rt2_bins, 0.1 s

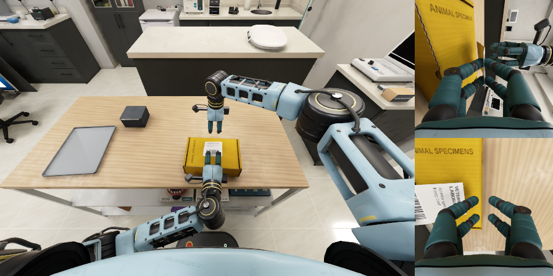R 556 -33 145, 0 0 -100, 100 -3 0, 16, tips 19 -16 131, 19 16 131, -19 15 131, -19 -16 131. L 417 -22 143, 97 -6 -24, 24 -1 97, 0, tips 19 5 130, 19 -5 130, -19 -4 129, -19 8 129. Base. Head 0 52. Camera 129 0 625, 61 0 -79, 0 -100 0

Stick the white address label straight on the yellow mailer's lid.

0 128 128 128 128 128 128 218 128 128 128 128 128 128 128 128 128 128 128 128 130 128 127 128 129 128 255 128 128 128 128 128 128 128 128 128 128 128 128 128 128 128 128 128
